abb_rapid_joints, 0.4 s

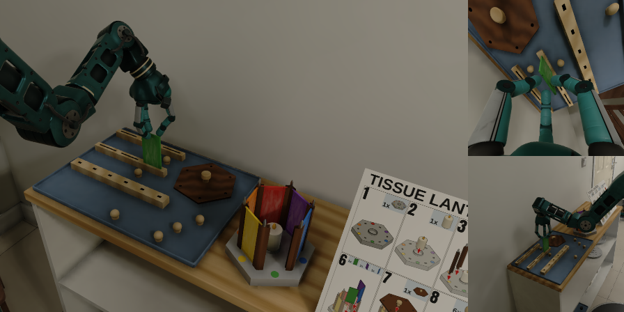R joints 14 29 84 -38 -98 -119, 516 -175 135, -2 1 -100, -7 100 1, 20, tips 0 -18 152, 16 9 153, -16 9 152. Torso joints 725. Base. Camera -337 -365 668, 82 -3 -57, 2 -100 8
MoveAbsJ [13.7,28.6,84.4,-38.1,-98.0,-118.7], vmax, fine, tool0;
g_MoveTo 20.1;
Set_thumb [0.0,-18.2,152.4];
Set_index [15.8,9.1,152.7];
Set_middle [-16.2,9.3,152.2];
Set_torso [724.6];
Set_base [0.0,0.0,0.0];

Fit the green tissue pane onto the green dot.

MoveAbsJ [13.6,28.2,83.8,-38.0,-97.1,-117.9], vmax, fine, tool0;
g_MoveTo 5.4;
Set_thumb [0.0,-10.4,152.4];
Set_index [8.1,4.6,152.7];
Set_middle [-10.8,6.5,152.2];
